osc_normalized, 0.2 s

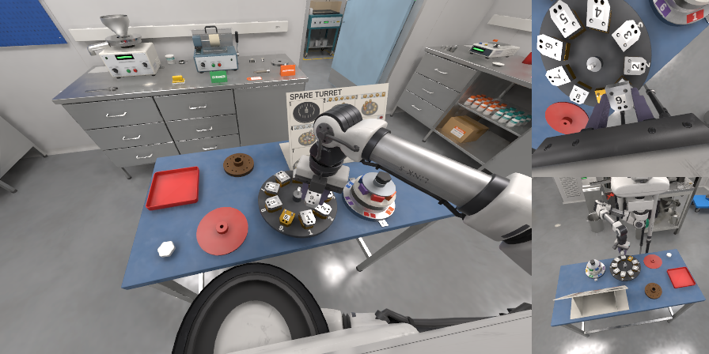R 507 -181 144, 0 0 -100, -52 -86 0, 38. Base. Head -9 49. Camera 247 -11 550, 65 -10 -75, -15 -99 0

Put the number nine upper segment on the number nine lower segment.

[-0.018, 0.239, -0.185, -0.002, 0.000, -0.090, 0.49, 0.000, 0.000, 0.000, 0.000, 0.000]
